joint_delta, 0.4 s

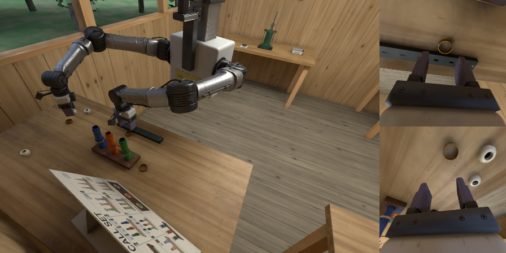R joints 104 46 -120 78 -75 73 -124, 606 -367 95, -1 0 -100, -48 -88 0, 52. L joints 99 2 -110 90 -80 71 -82, 468 -87 75, -1 1 -100, 22 -98 -1, 52. Torso joints 452. Base. Camera 825 551 692, -61 -43 -67, -62 78 6

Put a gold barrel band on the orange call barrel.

R446489507397505482456500 L486493493491485487496500 B500500500
